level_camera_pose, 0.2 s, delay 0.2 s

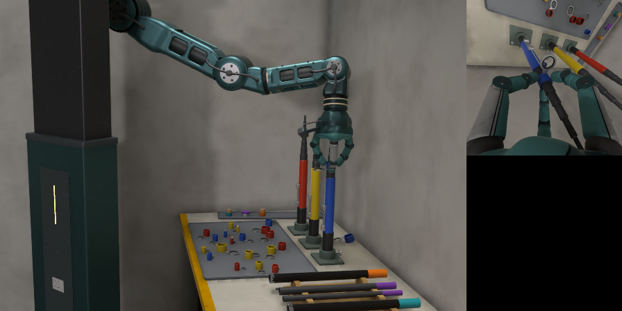R 260 282 1522, 4 91 42, 9 -42 90, 26, tips 0 -20 152, 19 11 152, -18 11 153. Base. Camera 548, 0 17 99, 100 -1 0
R565570630504591542509458590026t500500500i500500500m500500500 B500500500

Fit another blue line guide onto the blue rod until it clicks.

R565567631504590543509457590036t500494500i504502500m495503500
